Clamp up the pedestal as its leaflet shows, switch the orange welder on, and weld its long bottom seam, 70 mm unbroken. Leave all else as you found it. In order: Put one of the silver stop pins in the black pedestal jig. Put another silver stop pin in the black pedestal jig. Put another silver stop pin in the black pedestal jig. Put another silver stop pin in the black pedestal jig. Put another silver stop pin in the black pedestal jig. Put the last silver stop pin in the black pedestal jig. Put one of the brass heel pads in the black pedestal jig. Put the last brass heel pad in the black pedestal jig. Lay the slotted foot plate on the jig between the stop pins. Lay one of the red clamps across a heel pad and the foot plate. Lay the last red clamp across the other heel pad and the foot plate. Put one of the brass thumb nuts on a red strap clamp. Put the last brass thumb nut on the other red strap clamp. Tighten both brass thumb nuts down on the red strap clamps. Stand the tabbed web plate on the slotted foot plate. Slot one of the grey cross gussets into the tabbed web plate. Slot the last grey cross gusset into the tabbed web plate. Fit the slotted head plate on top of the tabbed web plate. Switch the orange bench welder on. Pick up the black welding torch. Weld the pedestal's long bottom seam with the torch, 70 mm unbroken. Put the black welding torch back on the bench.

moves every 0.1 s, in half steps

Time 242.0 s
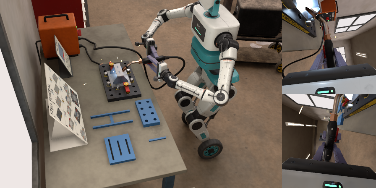C542 R536804667525501403500600501036e554792798 L522805671447500584500400500042e624806580

R501494494 L501500494
R501494494 L501500494
R501494494 L501498494
hold
R501496496 L501500496
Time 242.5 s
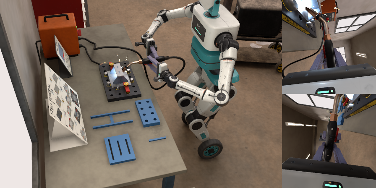C542 R536803666525501403500600501036e554792797 L522804670446500584500400500042e625806579

R501496496 L501500494
R501496494 L501500494
R501496496 L501500496
R503496495 L501500496
R503494495 L501500496
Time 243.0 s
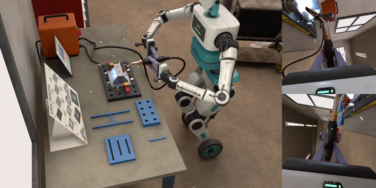C542 R536804665525501403500600501036e553792796 L522804669446500584500400500042e626806579

R503494495 L501500496
R503496495 L501500494
R503496495 L501500494
R503496495 L501500494
R501496496
